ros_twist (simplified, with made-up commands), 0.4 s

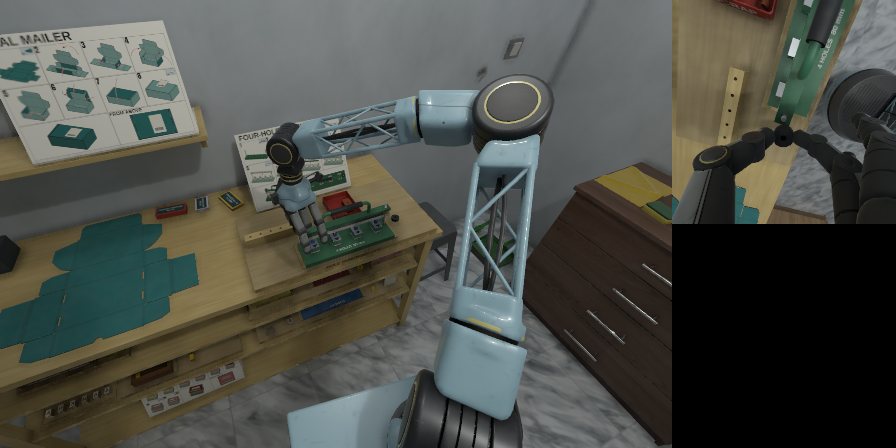R 675 132 972, 1 1 -100, -92 -40 -1, 22, tips 0 -24 175, 30 95 176, 0 21 178, -30 94 176. Camera 18 183 1635, 68 -18 -71, -25 -97 0

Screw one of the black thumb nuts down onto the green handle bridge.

twist: {linear: {x: 0.010, y: -0.020, z: -0.007}, angular: {x: 0.00, y: 0.00, z: 0.00}}
gripper: {position: 0.007}
thumb: {thumb_x: 0.000, thumb_y: 0.000, thumb_z: 0.000}
index: {index_x: 0.000, index_y: 0.000, index_z: 0.000}
middle: {middle_x: 0.000, middle_y: 0.000, middle_z: 0.000}
ring: {ring_x: 0.000, ring_y: 0.000, ring_z: 0.000}
